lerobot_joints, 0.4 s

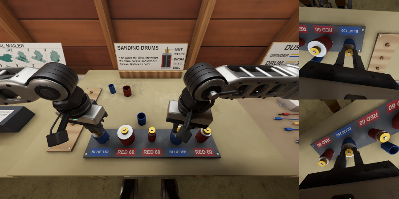R joints 84 39 -85 135 -92 94 109, 281 -107 934, 0 0 -100, 22 98 0, 24. L joints 90 59 -91 141 89 -90 -109, 282 186 935, 0 0 -100, 19 98 0, 23. Torso joints 393. Base. Head 0 47. Camera 120 0 1265, 68 0 -73, 0 -100 0
{"right_j1.pos": 84.4, "right_j2.pos": 39.2, "right_j3.pos": -85.4, "right_j4.pos": 135.5, "right_j5.pos": -92.1, "right_j6.pos": 93.8, "right_j7.pos": 108.9, "right_grip.pos": 22, "left_j1.pos": 89.7, "left_j2.pos": 59.5, "left_j3.pos": -90.5, "left_j4.pos": 140.7, "left_j5.pos": 89.3, "left_j6.pos": -89.5, "left_j7.pos": -109.4, "left_grip.pos": 21, "t1.pos": 392.7, "forward.pos": 0.0, "left.pos": 0.0, "turn_left.pos": 0.0, "pan.pos": 0.0, "tilt.pos": 47.0}

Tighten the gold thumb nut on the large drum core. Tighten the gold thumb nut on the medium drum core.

{"right_j1.pos": 84.4, "right_j2.pos": 39.2, "right_j3.pos": -85.3, "right_j4.pos": 135.5, "right_j5.pos": -92.1, "right_j6.pos": 93.8, "right_j7.pos": 109.7, "right_grip.pos": 33, "left_j1.pos": 89.7, "left_j2.pos": 59.6, "left_j3.pos": -90.5, "left_j4.pos": 140.8, "left_j5.pos": 89.3, "left_j6.pos": -89.6, "left_j7.pos": -109.9, "left_grip.pos": 12, "t1.pos": 392.7, "forward.pos": 0.0, "left.pos": 0.0, "turn_left.pos": 0.0, "pan.pos": 0.0, "tilt.pos": 47.0}
